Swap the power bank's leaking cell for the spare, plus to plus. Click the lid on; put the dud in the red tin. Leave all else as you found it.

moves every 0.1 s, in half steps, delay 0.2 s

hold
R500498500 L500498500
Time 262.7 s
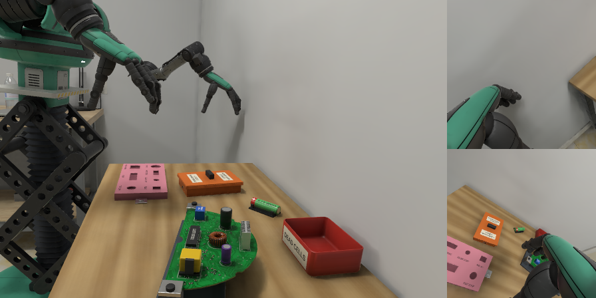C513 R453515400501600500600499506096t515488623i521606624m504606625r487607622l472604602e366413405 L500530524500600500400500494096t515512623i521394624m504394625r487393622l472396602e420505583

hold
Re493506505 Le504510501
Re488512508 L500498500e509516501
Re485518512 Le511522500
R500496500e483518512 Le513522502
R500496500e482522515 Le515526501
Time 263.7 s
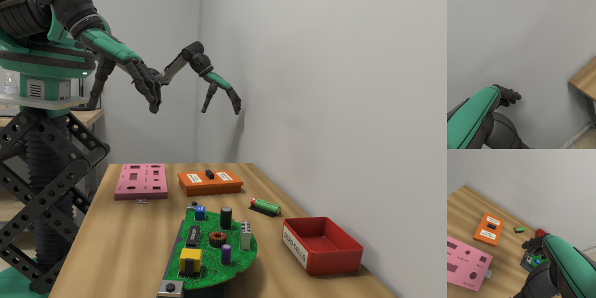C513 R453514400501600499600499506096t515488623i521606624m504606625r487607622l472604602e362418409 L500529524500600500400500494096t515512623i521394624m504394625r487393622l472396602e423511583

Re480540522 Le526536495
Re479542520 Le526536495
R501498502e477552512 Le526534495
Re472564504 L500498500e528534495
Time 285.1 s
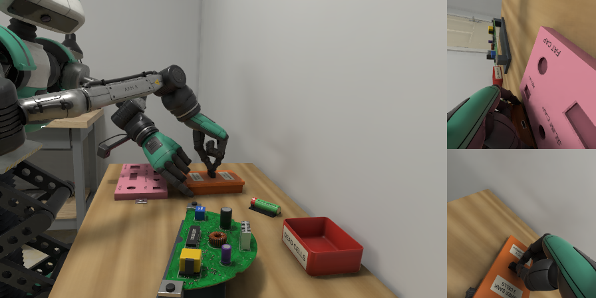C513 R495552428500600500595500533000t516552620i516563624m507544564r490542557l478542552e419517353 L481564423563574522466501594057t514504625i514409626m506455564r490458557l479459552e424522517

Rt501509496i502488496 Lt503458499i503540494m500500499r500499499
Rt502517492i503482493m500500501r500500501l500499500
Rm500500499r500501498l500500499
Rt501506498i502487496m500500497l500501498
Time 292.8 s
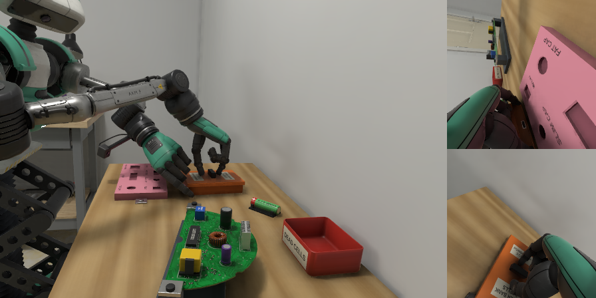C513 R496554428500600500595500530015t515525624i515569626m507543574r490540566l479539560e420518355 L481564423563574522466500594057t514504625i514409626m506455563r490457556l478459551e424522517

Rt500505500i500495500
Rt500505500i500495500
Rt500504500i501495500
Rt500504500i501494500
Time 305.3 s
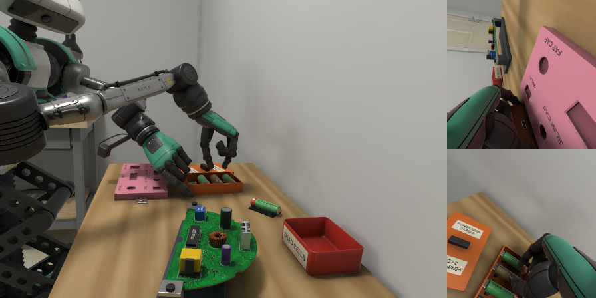C513 R501550429500600500595500531010t515529624i515564625m507544574r490540566l478539560e424519358 L481564423563574522466500594057t515504625i515410626m506455563r490457556l478459551e424522517

R502552499t500502500i500498500m499500500r500500501l501500500
R501558497t500499500i500502500r500500501
R500544500m500500501
R497526499
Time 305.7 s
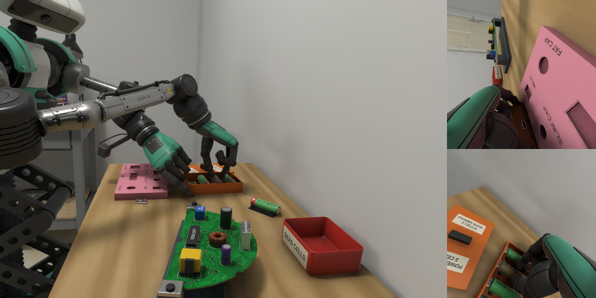C513 R501557429500600500595500531004t515533624i516561625m506544574r490540566l479539559e423521357 L481564423563574522466500594057t515504625i515410626m506455563r490457556l478459551e424522517

hold
R500510500t500498501
R500510500i499502501
Rt501501500i500499500r500500499
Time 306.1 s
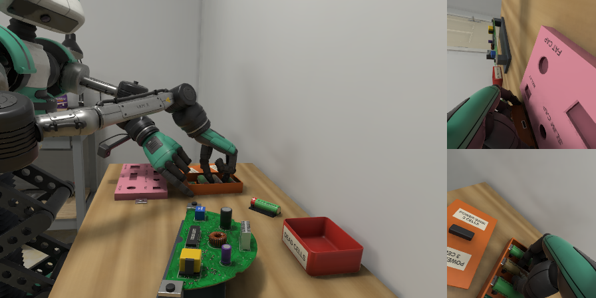C513 R501560429501600500595499531006t515532624i516562625m506544574r490540567l479539560e422522357 L481564423563574522466500594057t515504625i515410626m506455563r490457556l478459551e424522517

Rt502514496i502488496m500500498r500500497l500500498
Rt503524490i504477490m500500497l500500497
Rt504529488i505474488m500500497r500500497
Ri505474488m500500497r500500497l501500497
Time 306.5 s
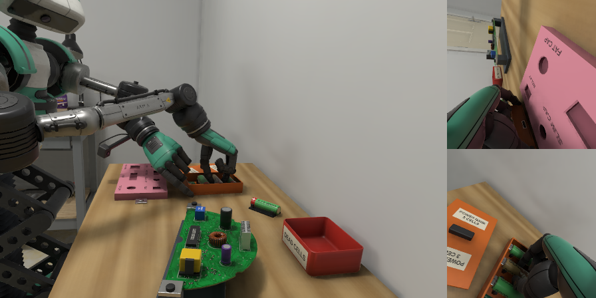C513 R501561429501600500595499531004t515533624i516561625m507544573r490540565l479539558e422523357 L481564423563574522466500594057t515504625i514410626m506455563r490457556l478459551e424522517

R500500500m500500497r500500497 L502502499499500503500
R500492500m500500497r500500497l501501498 L502504499496500508500
R500486500m500500497r500500497l500500498 L503504501496500512500
R501482502 L503504503495500517500t503462501i504541494
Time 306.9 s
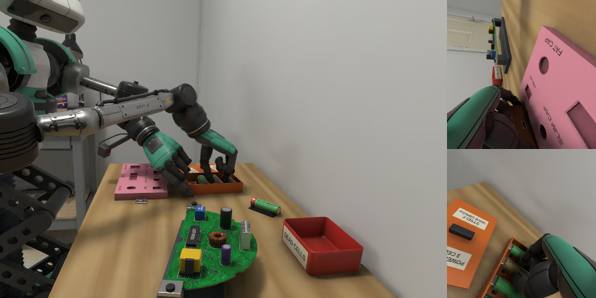C513 R501560429500600500595500531003t515534623i516561625m507544569r490540561l479539555e422523357 L481564423562575522466500594057t515505625i514410626m506455563r490457556l478459551e424522517

R500480500m500500497r500501497l500500498 L503504503495500517500
R500480500e504488501 L503502503495500515500
R502482499m500500497l500501499 L503502501495500515500
R502482499 L503502501495500515500
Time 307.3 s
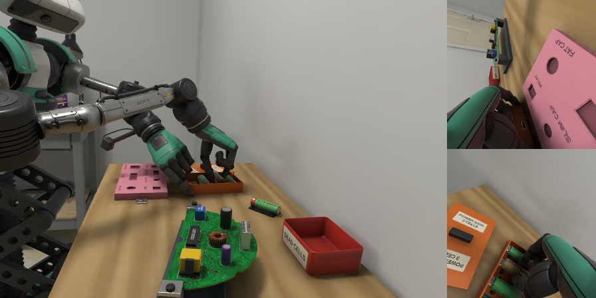C513 R501557429500600500595500531003t515534624i516560625m507544566r491540558l479540553e423522357 L481564423555581519467500594057t514505625i513410626m506455563r490457556l478459551e424522518

R500482500m500501498r499501499l500501499 L503504501495500515500
R500482500 L503504501496500512500
R500488500 L501504502499500509500
Rr500502499l500501499
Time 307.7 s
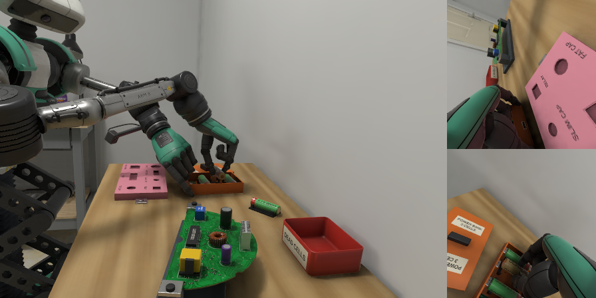C513 R501554429500600500595500531004t515534624i516560625m507545563r490541557l479541552e423520357 L481564423547587516466501594057t514506625i513411626m506455563r490457556l478459551e424522518

hold
hold
L500500500500500500500
hold
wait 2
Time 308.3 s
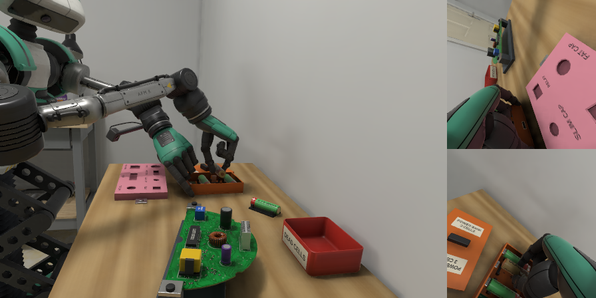C513 R501553429500600500595500531004t515534624i516560625m507545563r490543556l478542550e423520357 L481564423546588516466501594057t514505625i513411626m506455563r490457556l478459551e424522518

L500500500500500500500
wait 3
R500476500t503526489i504475489 Lt502470502i503530497
R505452496t503523491i504478491 Lt501490502i501510501
R523430486t503521492i503480492 Lt500501500i500499500
R539430474t504519493i499482492 L497496499t500501500i500499500
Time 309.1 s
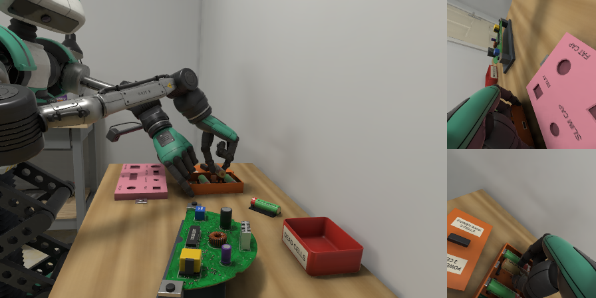C513 R501552429500600500595500531004t515534624i517561625m507545563r490543556l478542550e423520358 L482563423546587516466501594058t515506625i514411626m506455563r490457556l478459551e424522518

R549440466t506517494i496483493 L490484497501500502500t500501500i500499500e505480502
R546458467i499484494 L481464494499500504500t500501500i500498501e510460503
R529476479t506516494i501484494 L475432494498500511500t500503499i500493499m500500502r500501501l500501501e512436504
Rt504516495i502485495 L474408492494500519500i500489498m500501506r500500503l500501504e512414504
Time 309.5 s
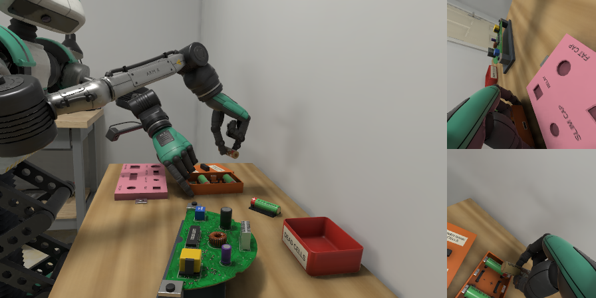C513 R507539425500600500595500531004t513534623i517561625m507545563r490543556l478542550e427516360 L481563423545588516466501594061t515508624i514408626m506455563r490457556l478459551e424521518

L479398495491500524500i501491497m500500506r500502506l500501503e508406504
L486410496490500527500t500502500m500500506r500501503l501501506e503418501
Rt501515495 L495442498492500520500m500500505r500503504e499450498
R500502500 L497476499m500501504r500502503
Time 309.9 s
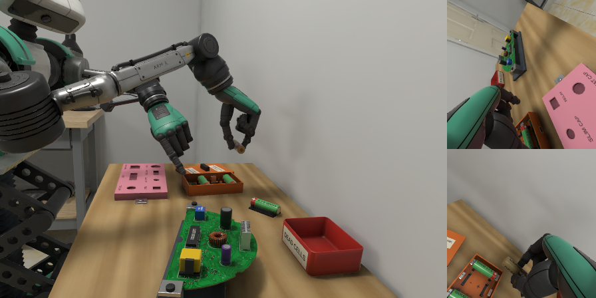C513 R511536422500600500595500531004t517534624i516561625m507545563r490543556l478542550e428516361 L476547421536592513466500594068t515511623i514400625m506456568r490458560l478460554e426505519

Li500495498r500501503l500500502
Lm500500501r500500502
Rt500514495
Lr500499501 B500498500
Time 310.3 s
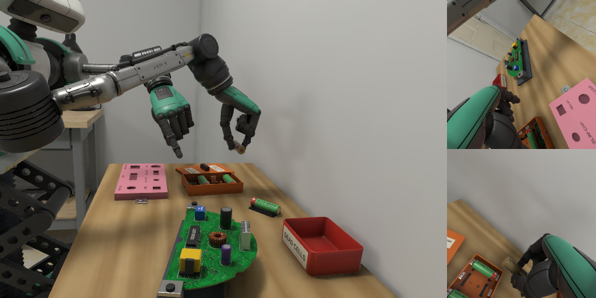C513 R511536422500600500595500531004t517534624i516561625m507545563r490543556l478542550e428515361 L475540421528596509466501594069t515512623i515399625m506457573r490461564l479461559e426499519

B500493500
B501484500
B502475500
B502467499
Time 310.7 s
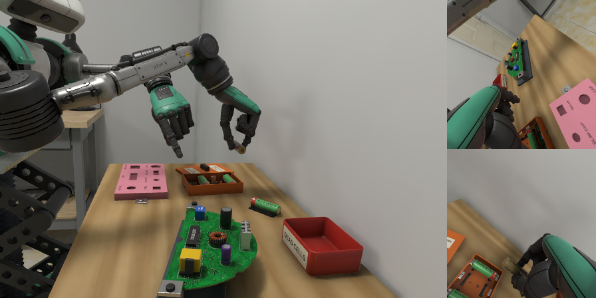C513 R511536422500600500595500531004t516533624i516561625m507545563r490543556l478542550e428515360 L475540420528596509466501594069t515512623i515399625m506456574r490460566l479461560e426499518

B502460499
B503452499
B504446499
B504441499
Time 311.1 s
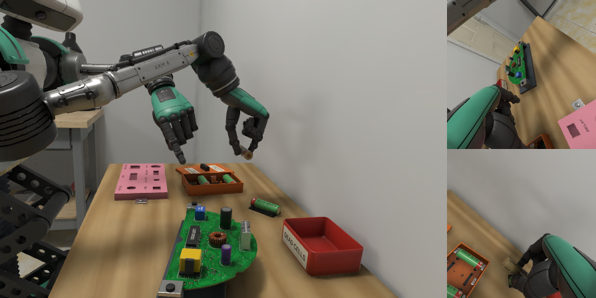C513 R514536409500600500595500531004t516533624i516561625m507545563r490543556l478542550e431515348 L478540408528596509466501594069t515512623i515399625m506456574r490460566l479461560e430499506

B504437499
B504434499
B504432499
B504432499
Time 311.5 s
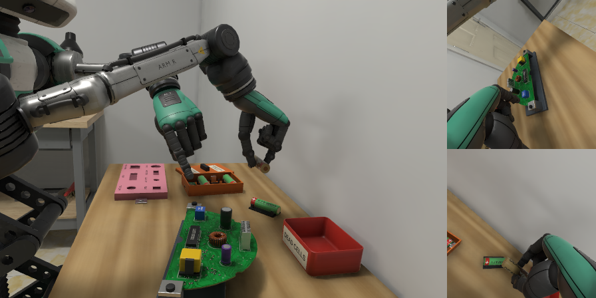C513 R520536387500600500595500530004t516533624i516561625m507545563r490543556l478542550e437515326 L484540386528596509467501594069t515512623i515399625m506456574r490460566l479461560e436499483

B504432499
B504434499
B504437499
B504442499
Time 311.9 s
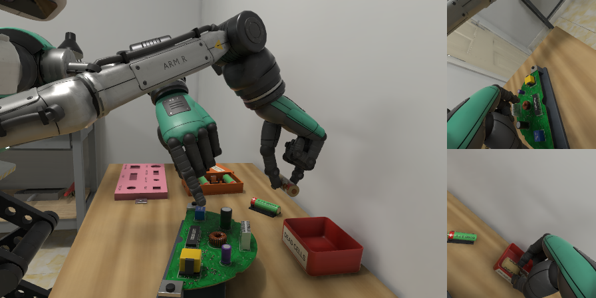C513 R527536360500600500595500530004t516533624i516561625m507545563r490543556l478542550e444515299 L491540359528596509467501594069t515512623i515399625m506456574r490460566l479461560e443499457

B503447499
B503453499
B503460499
Rt500514495 B502468499
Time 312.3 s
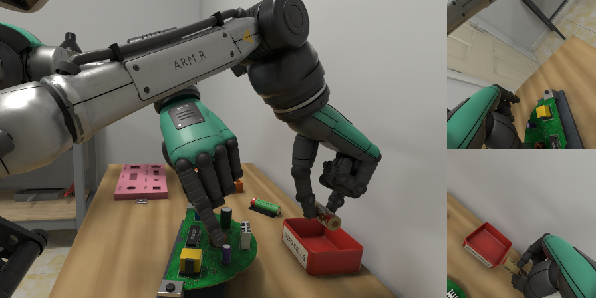C513 R533536336500600500595500530004t516533624i516561625m507545563r490543556l478542550e449515276 L497540336528596509467500594069t515512623i515399625m506456574r490460566l479461560e449499434

B501476500
B501485500
hold
hold
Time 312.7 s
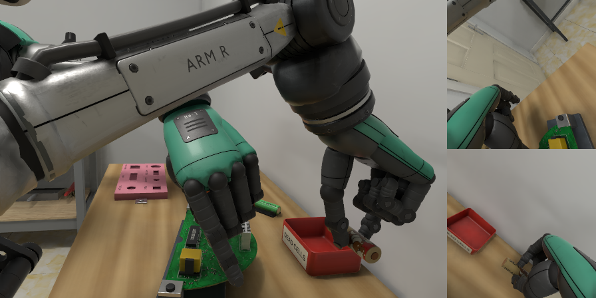C513 R537536323500600500595500530005t515533624i516561625m507545563r490543556l478542550e452515263 L500540322528596509467500594069t515512623i515399625m506456574r490460566l479461560e453499421

hold
hold
hold
hold
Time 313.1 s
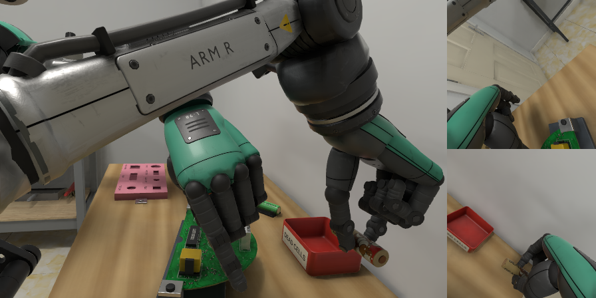C513 R537536322500600500595500530005t515533624i516561625m507545563r490543556l478542550e453515261 L500540321528596509467501594069t515512623i515399625m506456574r490460566l479461560e453499419

hold
hold
hold
hold
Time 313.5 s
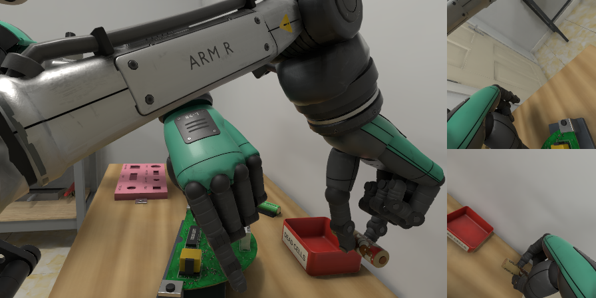C513 R537536321500600500595500530005t515533624i516561625m507545563r490543556l478542550e453515261 L500540321528596509467501594069t515512623i515399625m506456574r490460566l479461560e453499419

hold
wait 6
L491490524502510499500t500492501i500503500e498488526
L484482550504522501500t500486501i500508500e497486552
L484474582507534502500t500485501i500509500e493492577
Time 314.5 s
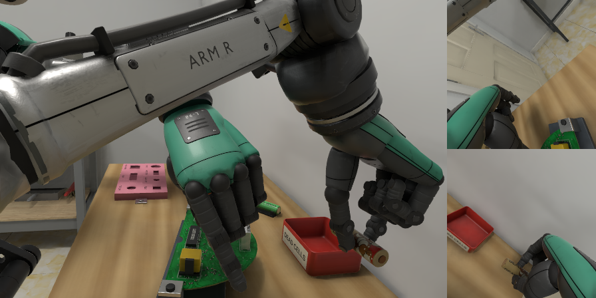C513 R537536322500600500595500530005t515533624i516561625m507545563r490543556l478542550e453515261 L500540321528596509468501595069t515512623i515399625m506456574r490460566l479461560e453499419

R500500506500502500500 L488478599509540501500t500488500i500506499
R502496529500514500500 L505484611511544500500t500487500i500508499
R503496558500528500500 L518492612511544500500t500487500i500510500
R504494592497542499500 L531496612511542500500t500488500i500511500
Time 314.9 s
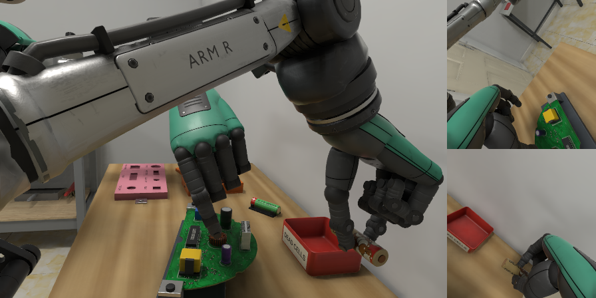C513 R537536322500600500596500529005t515533624i516561625m507545563r490543556l478542550e453515261 L498535337530595507490496599046t515494624i515410626m506456574r490460566l479461560e452498432

R507492610497550499500 L535498613510542499500t500491500i500512500
R506490621499554498500 L535500613510542499500t500498500i500504500e485508541
R505490617499554498500 L535502613510542499500t500502500i500501500
R505492598499546498500 L537502612509542497500t500502500i500501500
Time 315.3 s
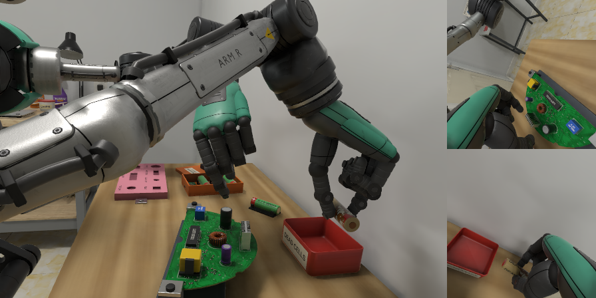C513 R538535340500600500600500500005t515533624i516561625m507545563r490543556l478542550e462516274 L504535359533594504519489598025t515480624i515425626m506456574r490460566l479461560e449502445

R502492573499534498500 L542508608509540497500t501494499i501509499m500500499l500500499
R501496540500520500500 L550514601509536495500t500498500i500503500m500500501l501500500
L558524594509534495500t500496500i500503500m500500501
L562534586507530495500t500500501i500498500
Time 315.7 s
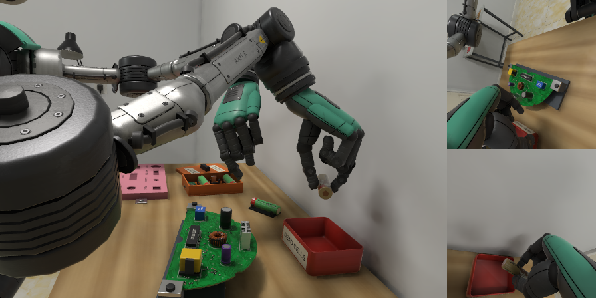C513 R539534358500600500596500471005t515533624i516561625m507545563r490543556l478542550e471515296 L512536380535594500545483588021t515479624i516429625m506456573r490460566l479461559e446504451

L561542576506526498500i500499500
R500498500 L544548553506518498500t500501500
L526548531504510499500e507506483
Re501492497 L509532514503504497500
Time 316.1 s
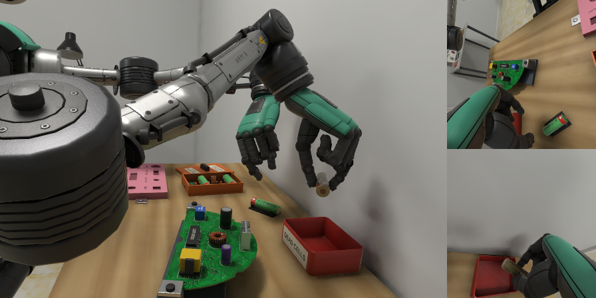C513 R539534359500600500595500470005t515533624i516561625m507545563r490543556l478542550e472514298 L524543397537593496561479577021t515478625i516428625m506456575r490460566l479461560e448505447

L504512505
hold
hold
hold
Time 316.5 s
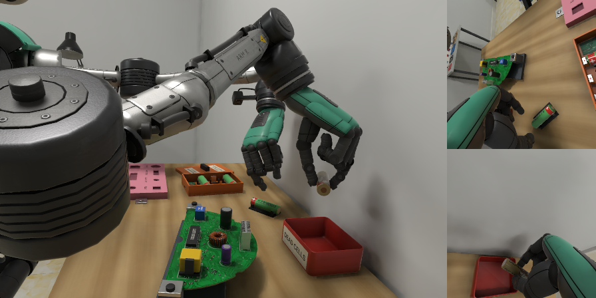C513 R540533359500600500595500470005t515533624i516561625m507545563r490543556l478542550e472513298 L526548399538592496563477575022t515479625i516428625m506456575r490460566l479461560e449505445

hold
hold
hold
hold
L496516501t500501500i500499500
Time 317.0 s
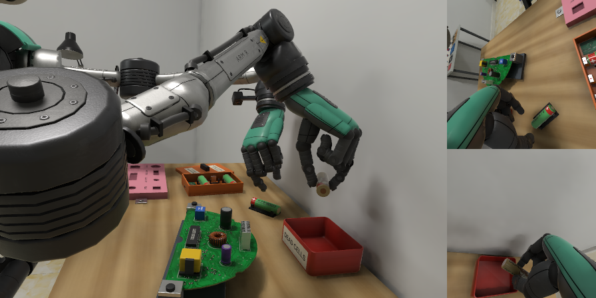C513 R539534359500600500595500470005t515533624i516561625m507545563r490543556l478542550e472513298 L526548399538592496563477575022t515479625i516428625m506456575r490460566l479461560e449505444

L493534505
L492552507501500502500
L492556507
L495550504
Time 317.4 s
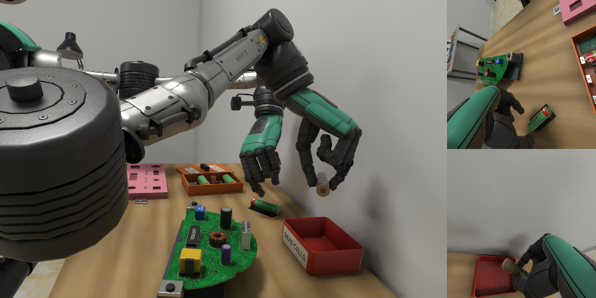C513 R539534359500600500595500470005t515533624i516561625m507545563r490543556l478542550e472513298 L525553399538592496563477575023t515480624i516427625m506456575r490460566l479461560e448507445

L498540501
L499522498
hold
L501508502500500500500
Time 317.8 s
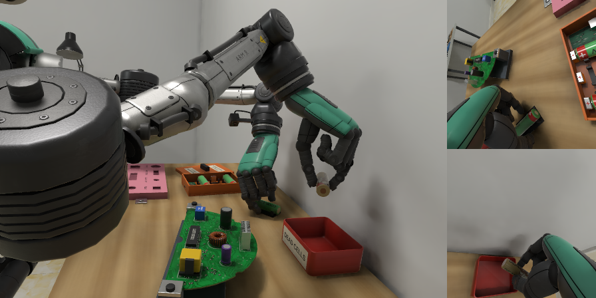C513 R539534359500600500595500470005t515533624i516561625m507545563r490543556l478542550e472513298 L524561400538593496563478575022t515480624i515428625m506456575r490460566l479461560e448512446

Li499497501
Li499496501
L501504502t500494500i500503501
L500498500i500504500
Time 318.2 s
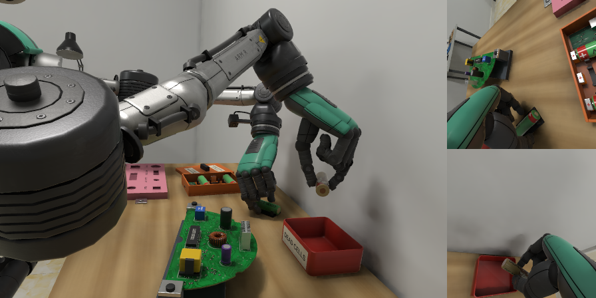C513 R539534359500600500595500470005t515533624i516561625m507545563r490543556l478542550e472513298 L524561400538593495563478575022t515480624i515429625m506456575r490460566l479461560e447512446

L503496501t500495500i500505500
L503496501t500495500i500506500
Lt500495500i500505500
Lt500495500i501505500
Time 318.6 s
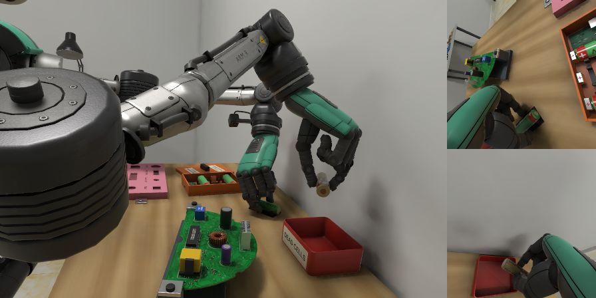C513 R540534359500600500595500470005t515533624i516561625m507545563r490543556l478542550e472514298 L524561400537593496563478575014t515474625i515433625m506456574r490460566l479461560e447512446

Lt500496500i501506500
Lt500495500i501505500
L500488500t500499499i500502499
L498468501500498500500t501493498i501506498m500500499r500500499l500500499
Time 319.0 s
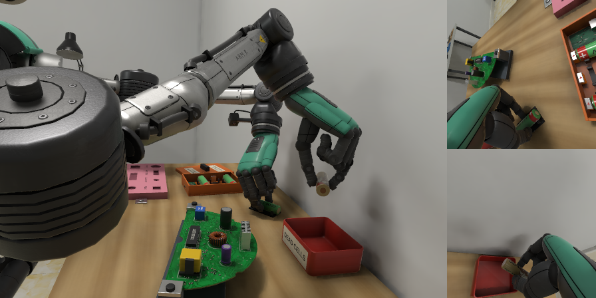C513 R539534359500600500595500470005t515533624i516561625m507545563r490543556l478542550e472513298 L524561400538593496563478575006t515469625i516438626m506456574r490460566l479461560e448512446

L495452504498486501500t501492497i501508497m500500497r500500497l500500498
L489452512496466501500t500490497i501509497l500500497
L483464519497450503500i501510497m500500497r500500497e472490560
L482478521497442503500t501489497i502511497m500500497r500500497l500500498e467494562
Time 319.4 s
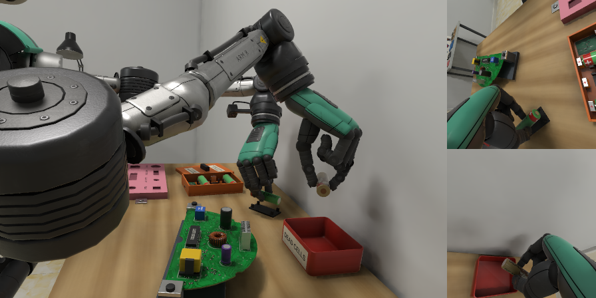C513 R539534359500600500595500470005t515533624i516561625m507545563r490543556l478542550e472513298 L524555401538593498558478578004t515467624i516440625m506456573r490460564l479461558e447510448

L481490519494440502500t501488496i502512496m500500497r500500497l500500498e464498561
L481492519494440500500t502486496i502513496m500500497r500500497l500499498e460500556
Rt502515495 L480494522494440500500e460498554
L480490522494440500500i502514495m500500497r500499497l501499498e463494547
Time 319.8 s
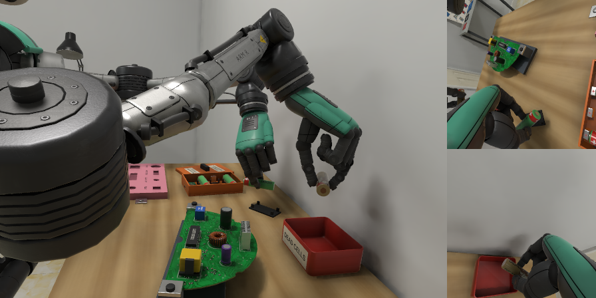C513 R539534359500600500595500470005t515533624i516561625m507545563r490543556l478542550e472514298 L520551405535593510523481595004t515467624i516440625m507456569r490460560l479460555e441509460

L480492522494440500500e466492542
L482492521494442500500m500500497l500499498e466490537
L482492521494440500500
L482492521494440500500i502513495m500499497r499499499l500499498
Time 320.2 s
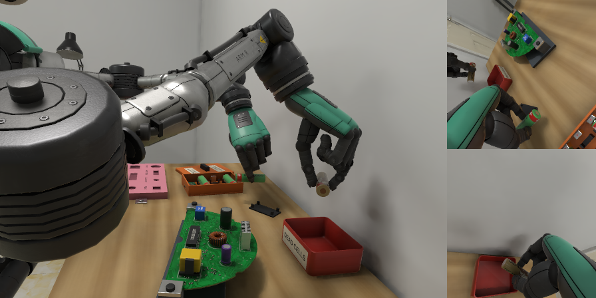C513 R539534359500600500595500470005t515533624i516561625m507545563r490543556l478542550e472514298 L516549410529594520483485597004t515467624i516441625m507456566r491459558l479459553e434508469

L484490520495440498500
L482492521497440497500
L482494521497440497500r500499499
L483492523497440497500
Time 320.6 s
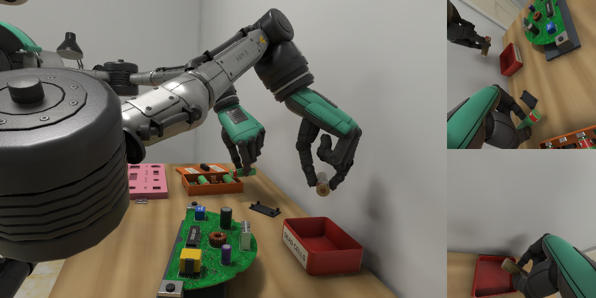C513 R539534359500600500595500470005t515533624i516561625m507545563r490543556l478542550e472514298 L513548414520594526445489583004t515467624i516441625m507455563r490458556l478458551e428506475

L483492523497440497500e490488508
L483492523497438497500e495486504
L482492521499440496500
L482492521499440496500
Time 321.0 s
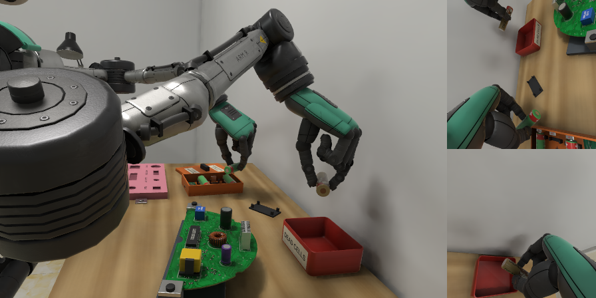C513 R539534359500600500595500470005t515533624i516561625m507545563r490543556l478542550e472514298 L509547419511595530416492554004t515467624i516441625m507455563r490457556l478458551e425505478

L483492523500440494500
L483492523500440494500
L482492521501440496500
L484492520501440496500e520492485
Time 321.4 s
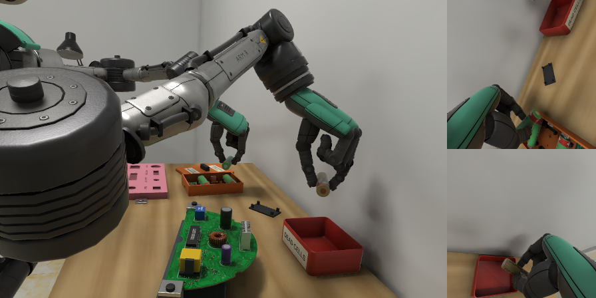C513 R539534359500600500595500470005t515533624i516561625m507545563r490543556l478542550e472514298 L505546424501595532401496515004t516467624i516441625m507455563r490457556l478458551e425504478

L486502520501448497500e518494485
L488518515502462499500
L493522509502476499500
hold
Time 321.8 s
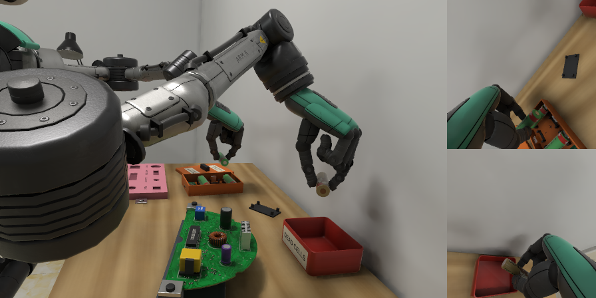C513 R539534359500600500595500470005t515533624i516561625m507545563r490543556l478542550e472514298 L502545428492595530403499477004t516467624i516441625m507455563r490457556l478458551e428503475

hold
hold
L494518502493498498500
L491538505486496496500
